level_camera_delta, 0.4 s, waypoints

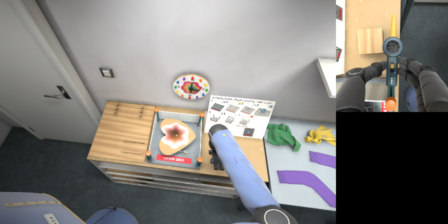R 303 1144 363, 26 96 -2, -16 2 -99, 23, tips 0 -23 176, 15 22 178, -15 23 177. Base. Camera 1312, 0 85 53, 100 0 0

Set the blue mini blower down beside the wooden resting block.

R500583499500499500485t500532484i500476490m500478491 B500500500
